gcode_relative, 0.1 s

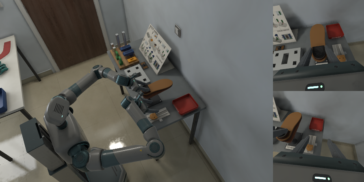R 649 -100 261, 69 -4 -72, -6 -100 0, 82. L 711 115 220, 69 -8 -72, -11 -99 0, 57. Base. Camera 228 -854 1586, 23 57 -79, 86 -50 -10

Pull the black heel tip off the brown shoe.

T2 G91 G1 X0.0 Y0.1 Z2.0 A0.0 B0.0 C-0.2 S47.0
